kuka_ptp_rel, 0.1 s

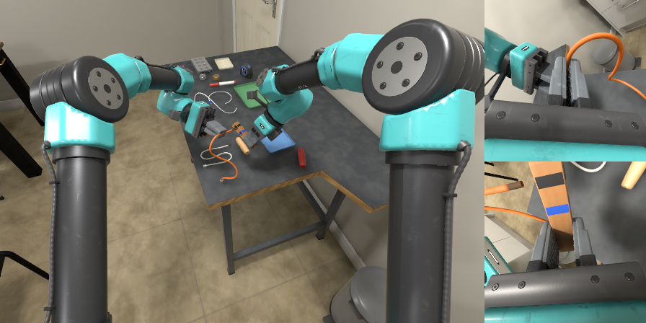R joints -17 43 91 22 43 127, 640 -10 959, 0 58 -82, 81 -47 -34, 21. L joints -3 51 73 49 101 -8, 607 85 1015, -56 -82 -15, -29 36 -89, 4. Camera 49 2 1500, 67 2 -74, 3 -100 0

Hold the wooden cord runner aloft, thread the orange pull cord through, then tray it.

R: GRIP(0.5)
L: PTP_REL {A1 -0.02, A2 0.42, A3 -0.67, A4 0.05, A5 0.15, A6 0.21}
L: GRIP(0.0)
